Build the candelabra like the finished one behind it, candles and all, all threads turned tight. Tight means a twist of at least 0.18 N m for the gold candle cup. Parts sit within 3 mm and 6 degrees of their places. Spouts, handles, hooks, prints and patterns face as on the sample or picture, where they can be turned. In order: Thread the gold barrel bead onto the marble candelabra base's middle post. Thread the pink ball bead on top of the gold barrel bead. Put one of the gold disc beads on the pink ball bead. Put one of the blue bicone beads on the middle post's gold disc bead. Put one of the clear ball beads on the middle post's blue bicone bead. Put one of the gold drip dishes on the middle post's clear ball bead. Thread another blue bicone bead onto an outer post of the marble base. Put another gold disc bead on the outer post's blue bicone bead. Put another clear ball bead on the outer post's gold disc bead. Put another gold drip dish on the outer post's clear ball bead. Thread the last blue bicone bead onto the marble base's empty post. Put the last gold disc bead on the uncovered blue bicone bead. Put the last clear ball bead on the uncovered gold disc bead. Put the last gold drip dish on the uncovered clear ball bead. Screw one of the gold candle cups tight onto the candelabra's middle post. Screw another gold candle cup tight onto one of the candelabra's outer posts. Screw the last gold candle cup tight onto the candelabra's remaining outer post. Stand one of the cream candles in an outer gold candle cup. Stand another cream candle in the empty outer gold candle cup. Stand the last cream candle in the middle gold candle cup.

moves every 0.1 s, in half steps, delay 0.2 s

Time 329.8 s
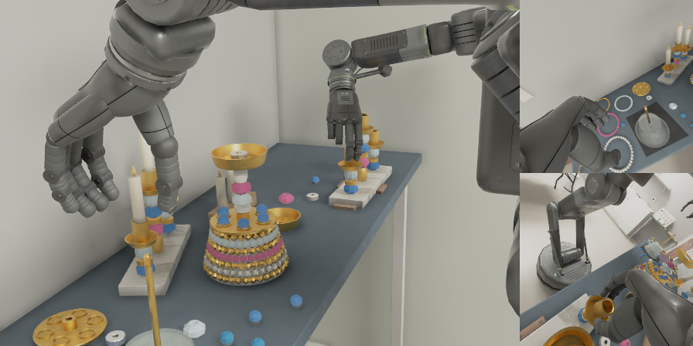C519 R542600578499600499506500400036t515522624i524573625m506573626r490540566l478539560e604536573 L464546376508598518591500458047t515484624i521422626m504422625r488422622l473420609e546499313

R500500503503404498500
R500498503503446498500
hold
R501500502
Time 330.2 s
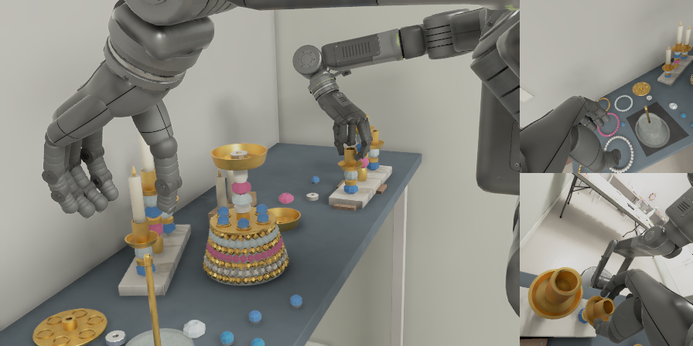C519 R542600578500600499573500431036t515522624i524573625m506573626r490540566l478539560e591537572 L464546376508598518591500458047t515484624i521422626m504422625r488422622l473420609e546498313

hold
hold
R499500498500502500500t500501500i500499500m500498500
R499498498500504500500t500505500i500495500m500495500
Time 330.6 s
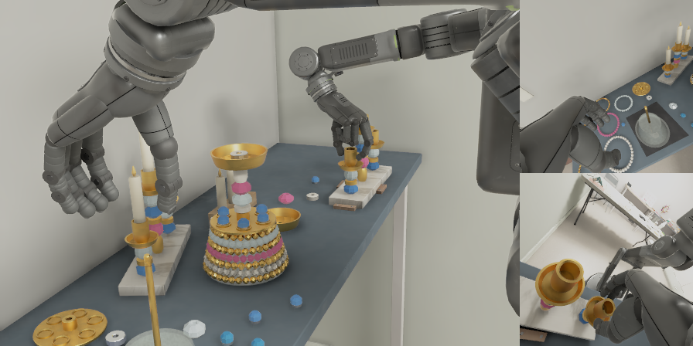C519 R542600578500600500578500437036t515522624i524573625m506573626r490540566l478539560e591537572 L464546376508598518591500458047t515484624i521422626m504422625r488422622l473420609e546498313

R500498497500506500500m500495500
R500498497500510500500t500504500i500495500m501494500
R500500497500528500500t500504500i500495500m501495500
R500500500500550500500t500501500i499500500m500499500
